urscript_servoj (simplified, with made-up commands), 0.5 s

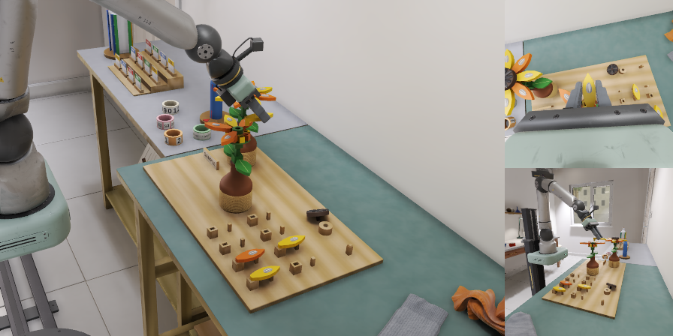R joints 63 13 46 115 -3 18 -12, 564 -174 259, 62 -8 -78, -12 -99 1, 24. Torso joints 468. Base. Camera -49 -1157 816, 44 73 -52, 87 -49 5
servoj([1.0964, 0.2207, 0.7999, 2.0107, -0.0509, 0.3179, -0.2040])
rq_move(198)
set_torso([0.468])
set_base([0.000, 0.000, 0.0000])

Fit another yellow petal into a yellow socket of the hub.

servoj([1.0076, 0.2251, 0.7390, 2.0233, -0.1025, 0.2851, -0.1179])
rq_move(255)
set_base([0.000, 0.000, -0.0001])
